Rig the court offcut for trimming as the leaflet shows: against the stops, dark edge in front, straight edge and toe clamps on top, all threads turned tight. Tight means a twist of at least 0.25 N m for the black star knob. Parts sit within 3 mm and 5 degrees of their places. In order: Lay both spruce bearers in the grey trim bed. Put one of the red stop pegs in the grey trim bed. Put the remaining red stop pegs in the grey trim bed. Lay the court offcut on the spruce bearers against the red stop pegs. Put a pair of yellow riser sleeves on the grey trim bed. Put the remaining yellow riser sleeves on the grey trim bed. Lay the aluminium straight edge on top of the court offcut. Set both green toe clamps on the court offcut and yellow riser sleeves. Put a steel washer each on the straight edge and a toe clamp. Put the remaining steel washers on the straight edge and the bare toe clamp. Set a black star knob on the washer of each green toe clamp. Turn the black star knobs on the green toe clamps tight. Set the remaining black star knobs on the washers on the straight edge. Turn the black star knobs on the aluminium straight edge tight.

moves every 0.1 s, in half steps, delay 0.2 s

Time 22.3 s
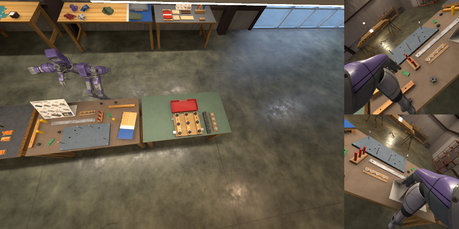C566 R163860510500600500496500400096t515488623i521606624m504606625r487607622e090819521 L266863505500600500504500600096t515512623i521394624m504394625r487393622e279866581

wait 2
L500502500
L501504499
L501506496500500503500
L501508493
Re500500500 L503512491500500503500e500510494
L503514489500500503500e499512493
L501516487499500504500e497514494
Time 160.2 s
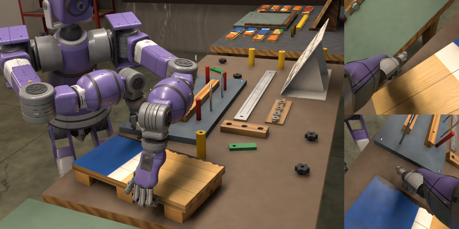C525 R458664548473588462550547573000t564596580i523580604m504584611r486579606e400608506 L479664478527588539550453573000t564404580i523419605m505416611r487422606e500607546

R488512481 L512512519
R484504480 L515504524
R484500480i499493497m500492496r501492496 L516500522i499507497m500508496r500507496
R490496488i499494496m500493495r501493495 L510496512i500506496m500507495r500507495
R497492493t499501500i500494496m500493495r501494496 L503494505i500506496m500507495r500506495
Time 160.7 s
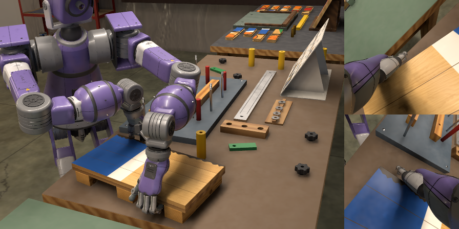C525 R456671545473588462551547572000t564596580i523580604m504584611r486579606e396614506 L481671482527588539550453573000t564404580i523419605m505416611r487422606e503611550

R501484496t500499501i500495497m500495497r500494497 L502486502i500506497m500505497r501506496
R500476498m500495497 L500476500i500506497m500505497
R502470500m500496497r500495497 L498468500m500505497
R502468500 L498466500
R502476500t499500500m500498499 L498474500i500503498r500503498
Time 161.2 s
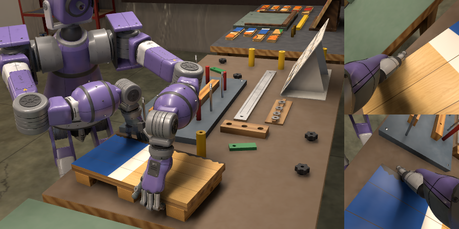C525 R454670543472588461549548573000t564596579i523577602m504574605r487574603e395613505 L483670483526588540549452573000t564403579i523424602m505426605r487426603e504611551

Lr500502499
R502490498i500497498r500498499 L496488499m500501500
Rt499501500
R502488500m500499500 L496486499
R502474500500498498500 L502474502496500501500m500501499
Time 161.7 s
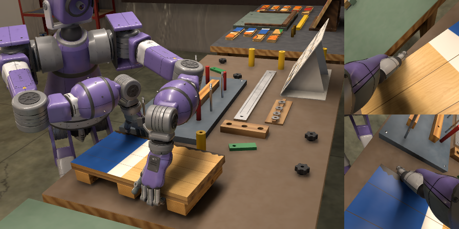C525 R454666543472588461549548573000t563596579i523576602m504573604r487573602e395612505 L483667484527588540549452572000t564404579i523425602m505428604r487428602e505609551

R502458498500494498500 L511456504496496501500e517474508
R505446497501486496500 L530444511496486501500
R504444493503478497500 L547440518496478501500
R502444490502472498500 L558442525496472501500
R504438489500470498500t501500500 L560442525498472502500
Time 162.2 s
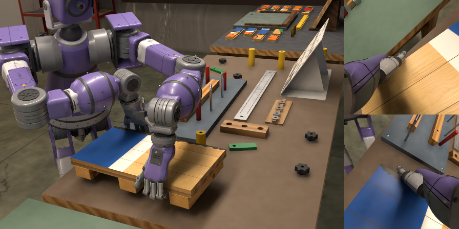C525 R454661542475588459545548575000t562597579i523576602m504573604r487573603e396609504 L486661485525588541546452575000t564404579i523425602m505428604r487428603e507606552

R505438487500470498500 L560444527498472500500
R505442485502472498500 L557444529496470499500
R508450483502472498500 L555442528496472499500
R510454484502472498500 L555444530496472499500
R510456482502470498500 L555448532496472499500
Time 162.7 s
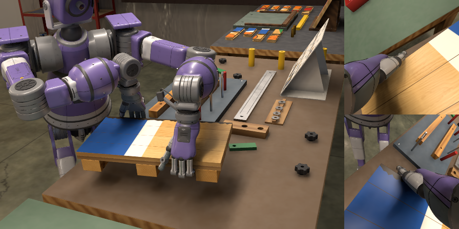C525 R455648539486588454524548585000t563597579i523576602m504573605r487573603e396602503 L501649492512588547524452584000t564403579i523425602m505428604r487428603e516601561

R510458480502470498500 L552458534496472499500e526480540
R513460478500470498500e502476500 L552458536496470499500e525480544
R515462479500470498500t500499500e504478501 L550460535496470499500e522482541
R517466479502470498500e505480503 L547464537496472499500e521486543
R517468477502470498500e505472503 L545466538496472499500e521488545
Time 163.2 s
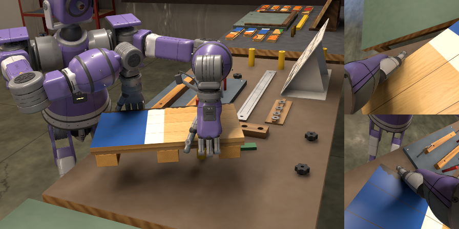C525 R458639533499588452500548588000t563597579i523576602m504573605r487573603e398597504 L515640500499588548500452588000t564403579i523425602m505428604r487428603e523596571

R520468476502472498500e505458503 L545464538497472497500e517488543
R520468476502472498500e507454506 L543466538498472498500e514490540
R524468474502470498500e507454508 L543466540498472498500e513488544
R526470475502470500500e512454513 L539468539497472497500e513488544
R526470475502470500500e515454515 L538468541497472497500e512490541
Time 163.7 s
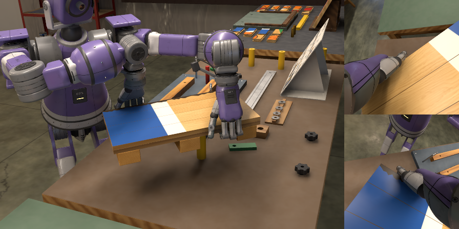C525 R463633527512588454477548585000t563596579i523576602m504573605r487573603e399589504 L527633510487588546477452584000t564403579i523425602m505428604r487428603e527594582

R526470475502472500500e515456517 L534468540496472499500e510490539
R525474477502474498500e517464518 L529470537497476497500
R523478480502478498500e516482514 L524476532498480498500
R512484490502488500500e510494508 L513482517498490498500
Rt501500500e507496506
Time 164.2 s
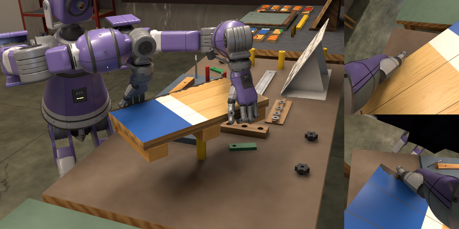C525 R471627520524588459455547576000t563596579i523576602m504573605r487573603e403578508 L536628521475588541456452576000t564403579i523425602m505428604r487428603e530592592

hold
hold
R498488502 B499500501
B491501508
B477501521
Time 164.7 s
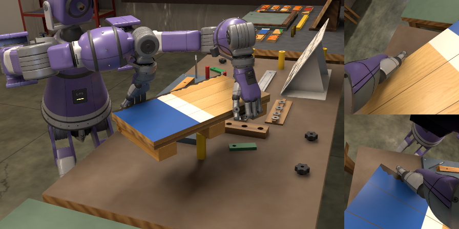C525 R473626518526588460451548573000t564596579i523576602m504573605r487573603e405577509 L538626523473588540452452573000t564403579i523425602m505428604r487428603e530592593

B462500535
B450499547
B443499552
Rt499500500 B442499553
B447499549
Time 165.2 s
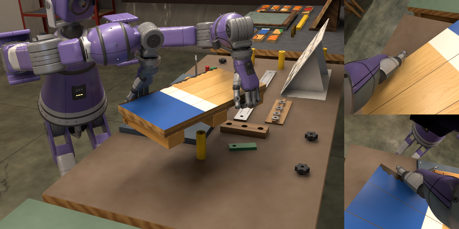C525 R476627538529588463445547569000t564596579i523576602m504573605r487573603e408577523 L541627548469587537445452568000t564403578i523425602m505428604r487428603e526592618

B458500540
B472500526
B486500513
B491502509
B482506518
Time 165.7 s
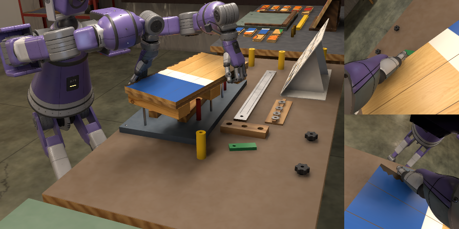C525 R475626575535588467435548559000t563596579i523576602m504573605r487573603e412577548 L538626596464588531435452559000t564403579i523425602m505428604r487428603e513592661

R499492506502500500500 B467510533
B453512545
R492488517 B444514553
B442514554
B447513550
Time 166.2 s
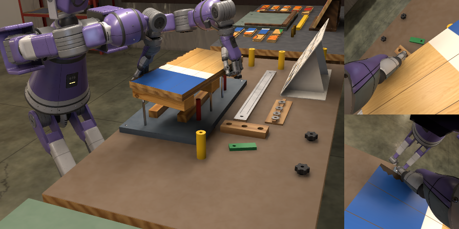C525 R477626594538588471430548553000t563596579i523576602m504573605r487573603e415577563 L537627620461587529430451553000t564403578i523425602m505428604r487428603e506592684

B456511543
B469508531
B484505516
hold
hold
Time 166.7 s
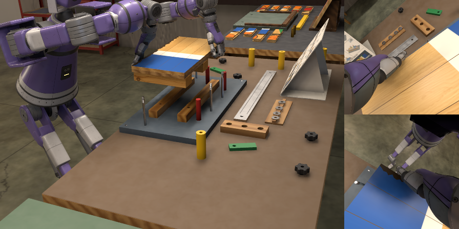C525 R473626636543588477422548540000t563596579i523576602m504573605r487573603e418577594 L527626672457588521422452540000t564403579i523425602m505428604r487428603e486592728

hold
hold
hold
hold
hold
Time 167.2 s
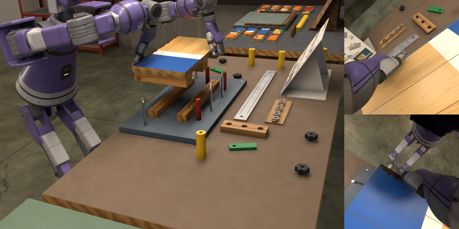C525 R473626636543588478422548540000t563596579i523576602m504573605r487573603e418577594 L528627672457588521422452540000t564403579i523425602m505428604r487428603e486592729

hold
hold
R495506503500500500500 L498506502500500500500
R496524501 L498524502
R496542501 L498542502
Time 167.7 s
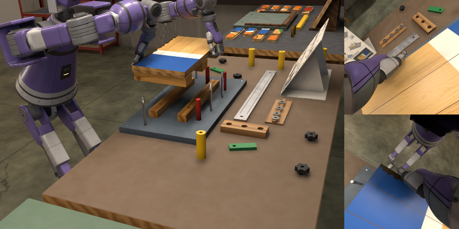C525 R473626636543588478422548540000t563596579i523576602m504573605r487573603e418577595 L528626672457588521422452540000t564403579i523425602m505428604r487428603e486592730

R498552502 L498552502
R495560503502498502500 L495560503499500496500
R495558503e503534497 L497558503
R496556501e502528498 L498556502
R496552501e502538498 L498554502500500498500
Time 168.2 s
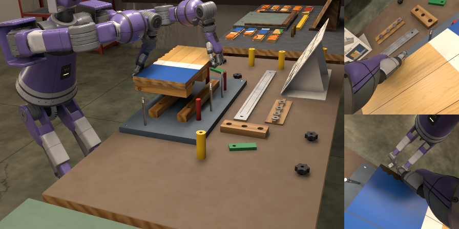C525 R473639636543587478422549539000t563596579i523576602m504573605r487573603e418584593 L527639673455587521422451539000t564404579i523425602m505428604r487428603e485596732

R495540503e504542501 L498540502
R495528503 L498526502
R496510501 L498508502
R496498501 L498498500499500496500
hold
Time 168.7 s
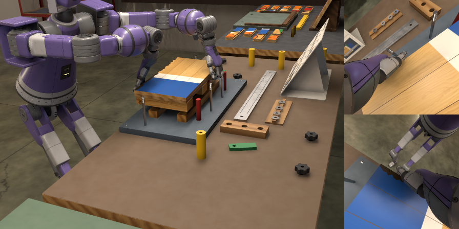C525 R472653637543587478422549539000t563596579i523576602m504573605r487573603e419594593 L527653674455587521422450539000t564404579i523425602m505428604r487428603e484600733

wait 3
L498492500
hold
L498492500
hold
hold
R506496501 L509496498
R516502499 L517500496501502496500
R521506498 L524504495
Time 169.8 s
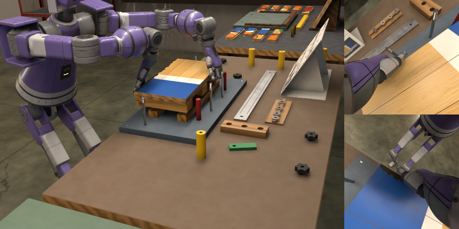C525 R472653637543587478422549539000t563596579i523576602m504573605r487573603e419594593 L527653674455587520422451538000t564404579i523425602m505428604r487428603e484600734

R519506498 L521506496
R510504500 L513506497
R504506501 L506506499499502496500
R500508502 L502506498
R500514502502502500500i499497499 L498512500i500502498m500500499r500502498
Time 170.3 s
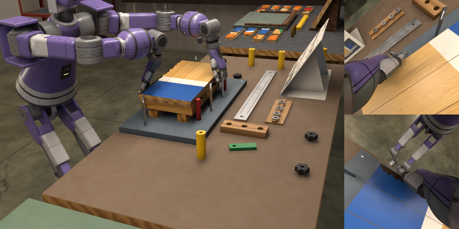C525 R477656636543587478422549539000t563596579i523576602m504573605r487573603e421596596 L532656673455587521422451538000t564404579i523425602m505428604r487428603e485602730

R498510502i499499500m500502501r500499500e500516500 L498510500i500501500m500498501r500500499
Ri500503502m500508505r500503502e500514500 Li500497502m500492505r500496502
Ri500506504m500510506r500506504 Li500495503m500490506r500494503
Rt500500501m500509505r500506503 Li500494503m500491505r500494503
Li500497501
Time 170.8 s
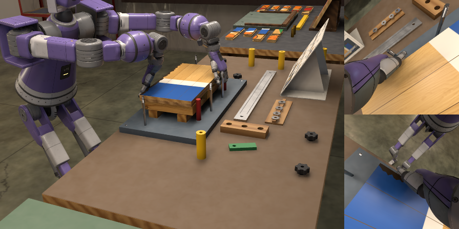C525 R477659637543587478422549540000t563596579i523575602m504575606r487573603e421599597 L532658673457588520421452539000t564403579i523425602m505425606r487427603e485602730

Rt501499501 Lt501501501r500499501
Rt501499501
L498502502
Lt501501502
Rt500499501
R500500500 L500502500
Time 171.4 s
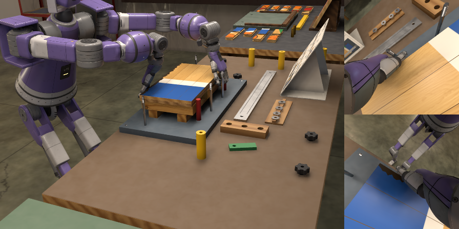C525 R477659636543588478422548540000t565596579i523580605m504584611r487578606e421599597 L532658673457588520421452539000t564404579i523420605m504417611r487422606e485602730

R489500506t500499501 L511502494t498500501
R477496511 L523498489t496499500
R477476511 L523476487t500501499
R486452507t500501500 L516452491t501500499
R493428505 L509426498e506468491
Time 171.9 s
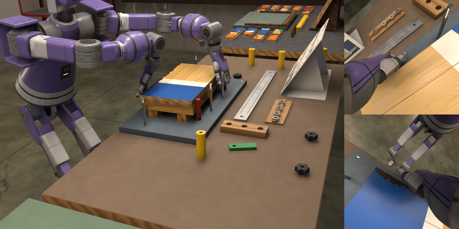C525 R474658638543588478422548540000t565595580i523580605m504584611r487578606e420599595 L535658671457588521422452539000t562404581i523420605m504417611r487422606e486603727

R498418502t499501499 L502416500
R500424500e500456502 L500422500
R500444500e499456504 L498444500
R502468500e499468504 L500468500
hold
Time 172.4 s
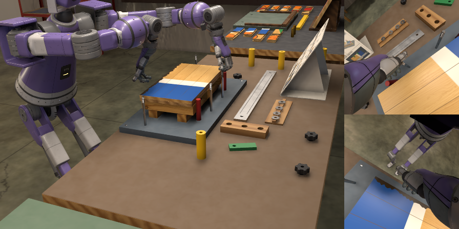C525 R473640639543588478422548540000t564596580i523580605m504584611r487578606e420590594 L536640671457588521421452539000t564404580i523420605m504417611r487422606e487596725

R500500500
hold
hold
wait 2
L502500498
hold
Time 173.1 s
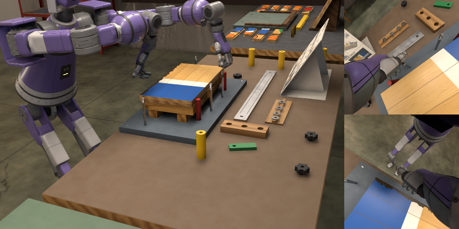C525 R473638639543588478422548540000t564596580i523580605m504584611r487578606e419586595 L536638671457588521422452539000t564404580i523420605m504417611r487422606e487595724

hold
hold
L500484500
L500468500
L500462500
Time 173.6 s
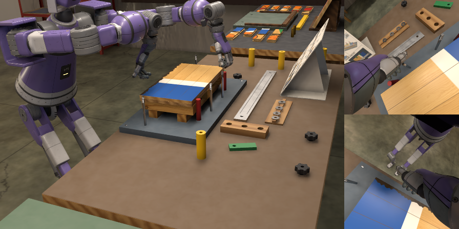C525 R473638639543588478422548540000t564596580i523580605m504584611r487578606e419586595 L536637670457588521422452539000t564404580i523420605m504417611r487422606e488595724

L500466500
L500480500
L500492500
hold
hold
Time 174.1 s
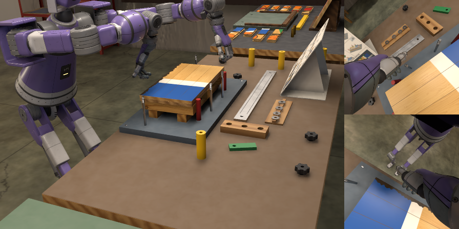C525 R473638639543588478422548540000t564596580i523580605m504584611r487578606e419586595 L536630670457588521421452539000t564404580i523420605m504417611r487422606e488592723

Li500500501
Lt507509506i500497507m500498502r500501500
Lt512538524i500489516m501494506r500511496
Lt495569540i501476517m501486511r501525486
Lt458589538i501477511m502481512r502534469
Lt443573521i500491504m501487507r503526467
Lt458544505m501492503r502513476
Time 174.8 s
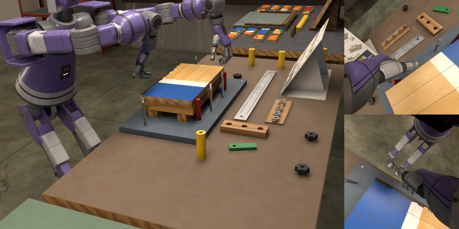C525 R473638639543588478422548540000t564596580i523580605m504584611r487578606e419586595 L536630670457588521422452539034t571452611i523400623m505406620r488440597e488592723

Lt482520497i500500501
Lt491508498r500501496
hold
L500498502500502500500t495500500i500501500m500501500
L493488505498508498500
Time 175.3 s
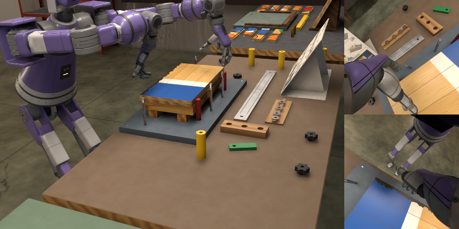C525 R473638639543588478422548540000t564596580i523580605m504584611r487578606e419586595 L536630670457588521422452539096t518512623i524395625m507394625r490460567e488592723

L486480509497518495500t499496501i500502500m500503500
L468490524495538493500t500495501r500500499
L454506535492554488500t500486503i500504501m500508501r500500497
L446514542490560488500t500496501i501499499m500504500r500500499
L441516545490562488500t500492502i500498499m500504500
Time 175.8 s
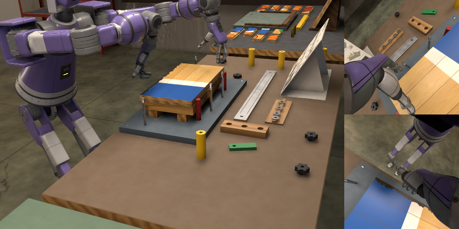C525 R473638638543588478422548540000t564596580i523580605m504584611r487578606e419586595 L532628674466590526429457555094t515509624i523402627m506397625r490460566e486592728

L440516542488562489500t500504499i500493498r500500502
L440516540486562491500t500501499i500499498m500505500r500500501
L438516540485562493500i501503498
L439516538485558493500t500498499m500505500
L438516540485558495500i500501499m500505500
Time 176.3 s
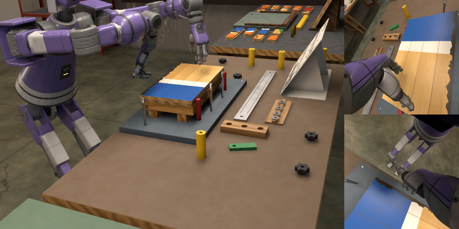C525 R473638639543588478422548540000t564596580i523580605m504584611r487578606e419586595 L518632685493596528467471590084t515503625i523404627m506404625r490460566e475594750

L438514540484558497500t500494500i500504500m500505500
L438514540486554499500i500505500m500505500e449494546
L439514538485552501500t500493500i500505500m500505500
L439514538485552503500t500496500i500505500m500505500
L441516538485550503500t500494500i500505500m500505500
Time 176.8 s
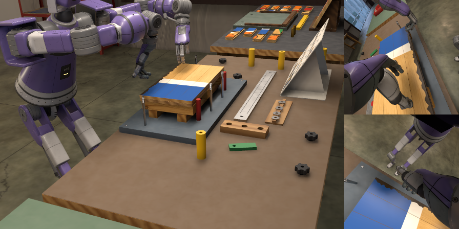C525 R473638639543588478422548540000t564596580i523580605m504584611r487578606e419586595 L502636695509598515515484598071t515498625i524411625m506411625r490460566e460592766

L450526532487544503500i500505500m500505500
L462534525491534502500t500496500i500504500
L479544514496520501500t500496500
L493548505i500502500m500502500
L500546502t501489499i500506500m500506499r500500498
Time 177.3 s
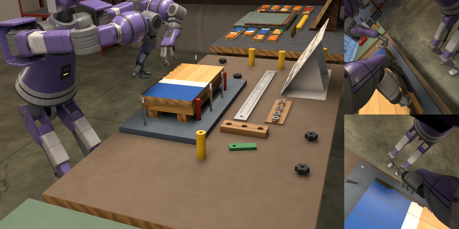C525 R473638639543588478422548540000t564596580i523580605m504584611r487578606e419586595 L489642702511599500551494586058t515491625i524418625m506418625r490460566e449590773

L502540500t500499500i500501500m500501500r501500500
L500524500i500499500m500498500r500500501
Lr500500501
hold
hold
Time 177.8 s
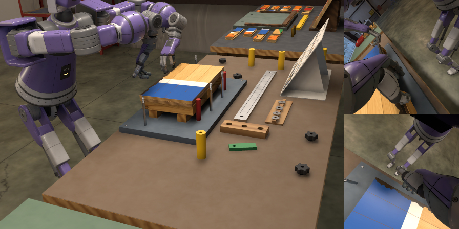C525 R473638639543588478422548540000t564596580i523580605m504584611r487578606e419586595 L489652702510599500552495585052t515487624i524420625m506420625r490460566e450590773

L505498497
L509500496
L509500496
L509500496
L509500496
L509500496
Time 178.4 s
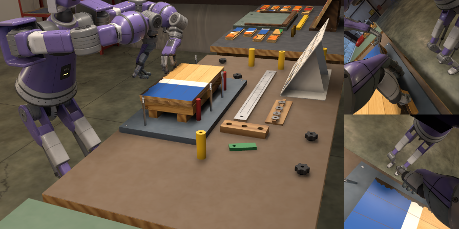C525 R473638639543588478422548540000t564596580i523580605m504584611r487578606e419586595 L490652702510599500552495585054t515488625i524419625m506419625r490460566e451591772

L509500496
L509500496
L509500496
Lt497500500
Lt496500500
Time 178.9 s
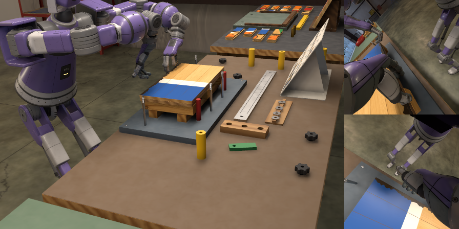C525 R473638639543588478422548540000t564596580i523580605m504584611r487578606e419586595 L492652701510599500552495585054t518488625i524419625m507419625r490460566e453591771

Lm499500500
Lt496499499
R500498500 L500498498
R500488500 L494490501m499499500
R500476500e499474504 L489474504t497500500
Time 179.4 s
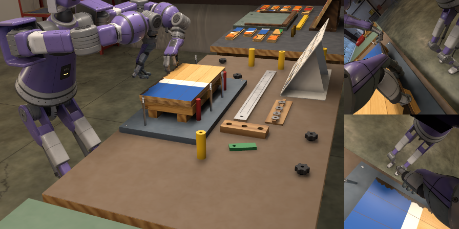C525 R473638639543588478422548540000t564596580i523580605m504584611r487578606e419586595 L493652701510599500552495585054t516488624i524419625m507419625r490460566e453591771

R500470500e499464506 L491450504
R500472500e497468505 L497432503t501500500e493504505
R500484500e500482502 L502436500t502500500m501500500
L502452498
L500474498
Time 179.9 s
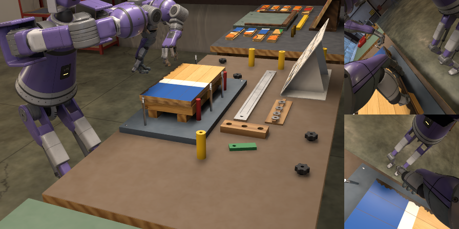C525 R473632639543588478422548540000t564596580i523580605m504584611r487578606e419581595 L491641701511599500552495586054t513487624i524419625m506418625r490460566e451591772

L500492500
hold
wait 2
Rt507491506i500503506m501501501r500499500
Rt512463525i500511516m501505506r500489496
Rt495431540i501520518m501512510r501473484
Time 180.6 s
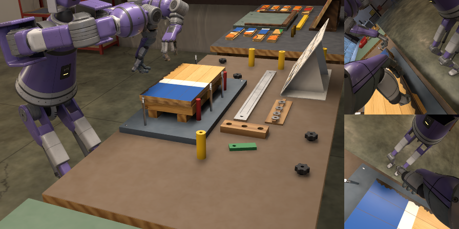C525 R473632639543588478422548540000t564596580i523580605m504584611r487578606e419580595 L491636701510599500552495586054t514488624i524419625m507418625r490460566e451591772

Rt457411538i501518512m501518511r502466473
Rt443427521i501513503m501516508r503475469
Rt459456504m501510504
Rt481480497
Rt493492498r500499494
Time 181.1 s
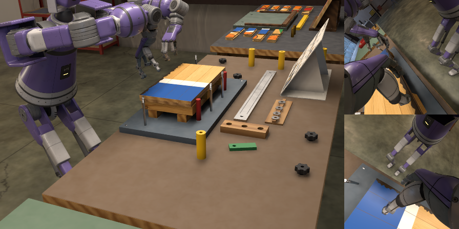C525 R473632639543588478422548540090t529500626i524604624m506605625r489542575e419580595 L491636701510599500552495586054t514488624i524419625m507418625r490460566e451591772

Rt494497499r500499496
hold
B501501500
B503505500
B505510500
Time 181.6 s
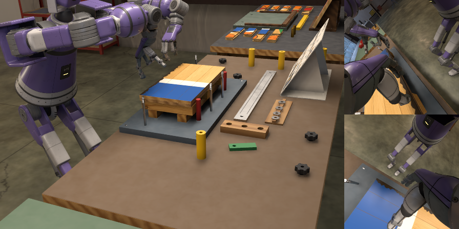C525 R473632639543588478422548540096t515488623i524605624m506607625r490540566e419580595 L491636701510599500552495586054t514488624i524419625m507418625r490460566e451591772

B508515500
B511519500
B513524501
B515527501
B517531500
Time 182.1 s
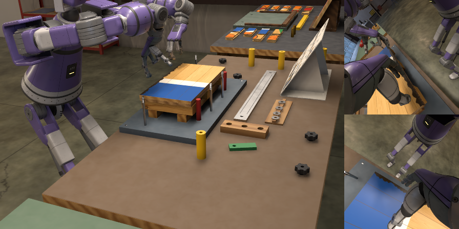C525 R480631642543588478422548540096t515488623i524605624m506607625r490540566e425580598 L499636704511599500552495586054t514488624i524419625m507418625r490460566e457591774

B519534500
B519535501
B520538501
B521539500
B522539500
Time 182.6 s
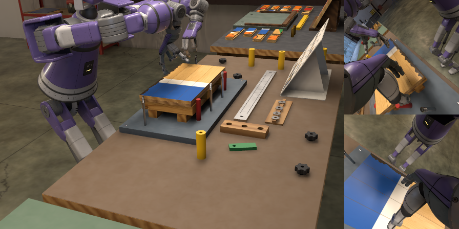C525 R498632649543588478422548539096t515488623i524605624m506607625r490540566e442580605 L517636711510599500551495586054t514488624i524419625m507418625r490460566e474591781

B521538501
B520537501
B519535501
B518533500
B517531500
